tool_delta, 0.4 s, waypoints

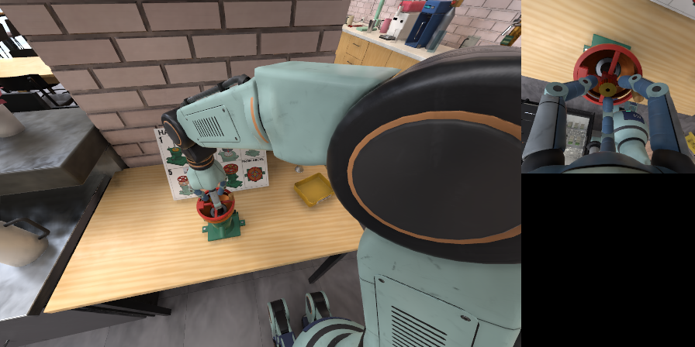R -141 440 298, -1 100 0, 100 1 -5, 35, tips 0 -26 147, 22 13 147, -22 12 147. Base. Camera 638, 0 74 67, 100 0 0

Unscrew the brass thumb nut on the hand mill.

R500499501500500499488t500507500i496497500m505498500 B500500500
